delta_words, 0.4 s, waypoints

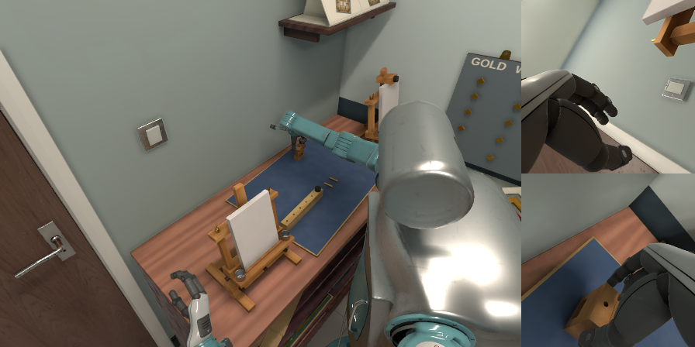R 132 828 1179, 0 100 0, 59 0 81, 44, tips 15 7 124, 15 87 125, 6 44 74. L -239 658 389, -75 -3 66, -33 88 -33, 40, tips 15 -19 124, 24 -74 125, 6 -75 125. Base. Camera 1696, -4 64 77, 100 6 0

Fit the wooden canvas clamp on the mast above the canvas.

R down 15 tipaway 0 open 1t500500500m500500500 L right 0 open 1t500500500m500501499 B500500500
